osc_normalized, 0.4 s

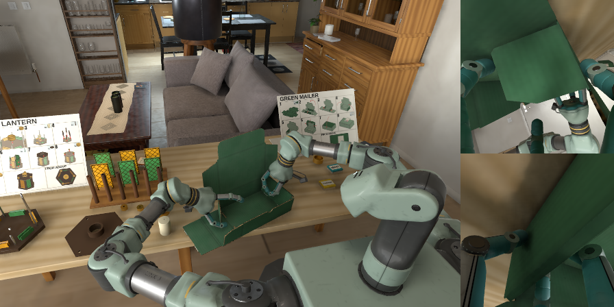R 622 -56 834, 11 20 -97, -37 92 15, 22, tips 0 -21 145, 5 16 142, -9 16 143. L 546 141 859, 14 -81 -57, 98 20 -3, 111, tips 0 64 147, 55 -32 147, -55 -32 147. Base. Camera -199 310 1605, 81 -19 -56, -22 -98 1

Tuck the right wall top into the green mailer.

[-0.008, 0.015, 0.011, 0.000, 0.000, 0.000, 0.23, 0.000, -0.113, 0.010, 0.146, 0.060, 0.026, -0.135, 0.052, 0.019, 0.000, 0.000, 0.000, 0.000, 0.000, 0.000, -0.77, 0.000, 0.000, 0.000, 0.000, 0.000, 0.000, 0.000, 0.000, 0.000, 0.000, 0.000, 0.000]
